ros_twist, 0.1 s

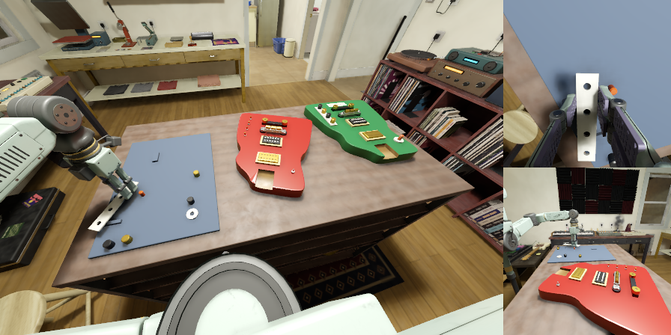R 605 287 49, 0 0 -100, -43 -90 0, 30. Base. Head -14 48. Camera 233 -19 465, 65 -16 -74, -24 -97 0

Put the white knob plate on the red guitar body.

twist: {linear: {x: 0.071, y: -0.127, z: 0.138}, angular: {x: 0.00, y: 0.00, z: 0.00}}
gripper: {position: 0.000}
cmd_vel: {linear: {x: 0.000, y: 0.000}, angular: {z: 0.00}}
head: {pan: 0.00, tilt: 0.00}
